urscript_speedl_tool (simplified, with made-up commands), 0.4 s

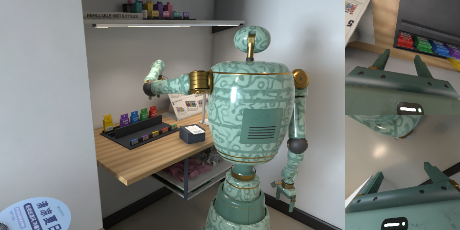R 677 1032 1363, 0 100 0, -27 0 96, 110. L -118 488 1771, -13 99 11, -69 -1 -72, 66. Base. Camera 1500, 0 33 94, 100 -1 0

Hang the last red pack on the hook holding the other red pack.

right: speedl(in_tool([0.000, 0.000, 0.000, 0.00, 0.00, 0.00]), a=5)
right: rq_move(0)
left: speedl(in_tool([0.000, 0.008, 0.035, 0.00, 0.00, 0.00]), a=5)
left: rq_move(101)
set_base([0.000, 0.000, 0.000])
